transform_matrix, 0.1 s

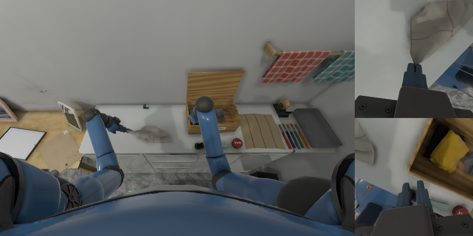R 498 -100 215, 24 5 -97, 63 -77 11, 14. L 489 337 119, 13 -37 -92, -80 -59 13, 2. Base. Head 0 58. Camera 99 0 882, 53 0 -85, 0 -100 0
right matrix: 0.740 0.629 0.237 0.498 0.637 -0.769 0.051 -0.100 0.214 0.113 -0.970 0.215; gripper: 0.014
left matrix: 0.591 -0.796 0.130 0.489 -0.716 -0.592 -0.370 0.337 0.371 0.126 -0.920 0.119; gripper: 0.002
base: 0.000 0.000 0.000
head: 0.002 1.011

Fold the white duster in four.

left matrix: 0.600 -0.790 0.125 0.502 -0.711 -0.599 -0.369 0.336 0.366 0.133 -0.921 0.118; gripper: 0.003
